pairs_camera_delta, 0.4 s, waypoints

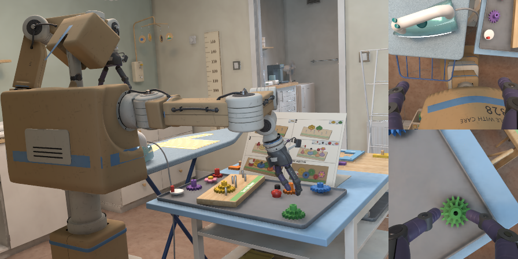R 304 185 1283, 40 88 25, 32 12 -94, 36, tips 0 -26 146, 0 26 146. L -302 -141 1561, 7 99 15, 86 2 -51, 126, tips 0 75 146, 0 -74 147. Base. Camera 489, -7 -99 -15

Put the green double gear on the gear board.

R: position x=-2 y=+22 z=-3 rotation rx=+0.2 ry=+0.1 rz=-0.3 grip=-1 thumb thumb_x=+0 thumb_y=+0 thumb_z=+0 index index_x=+0 index_y=+0 index_z=+0 | L: position x=+0 y=+0 z=+0 rotation rx=+0.1 ry=+0.0 rz=+0.0 | base forward=+0 left=+0 turn_left=+0.0
